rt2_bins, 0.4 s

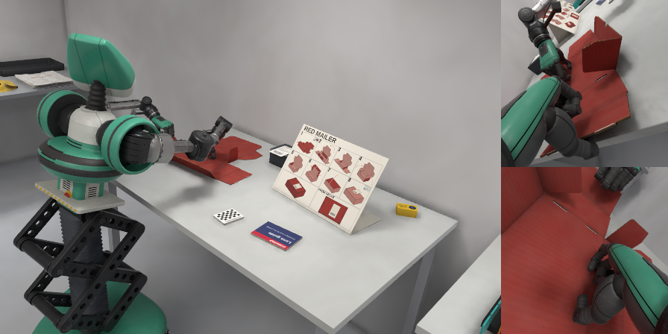R 645 6 -3, 1 -3 -100, 9 100 -3, 25, tips 13 19 106, 17 74 105, 6 44 73, -10 41 65, -21 39 59. L 587 225 27, 2 -24 -97, -7 97 -25, 12, tips 16 -16 107, 21 -42 64, 6 -44 74, -10 -40 66, -21 -39 60. Base. Camera -775 -1327 858, 73 55 -42, 62 -78 6

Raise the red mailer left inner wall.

0 128 128 128 128 128 128 180 128 128 128 128 128 128 128 128 128 128 128 128 128 128 128 123 109 158 128 128 128 225 128 128 128 128 128 128 128 128 128 128 128 128 128 128 128 128 128 128
